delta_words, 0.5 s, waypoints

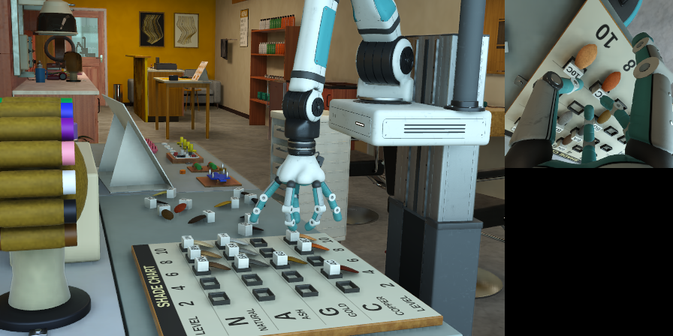R 109 357 1308, 0 100 0, 12 0 -99, 40, tips 0 -28 145, 94 -31 143, 16 23 145, -17 23 146, -94 -30 143. Base. Camera 433, 0 18 98, 100 -2 0

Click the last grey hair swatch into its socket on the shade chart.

R left 47 up 9 away 113 cw 34 open 6t500497501i518494487m502501501r498502501l482494488 B500500500
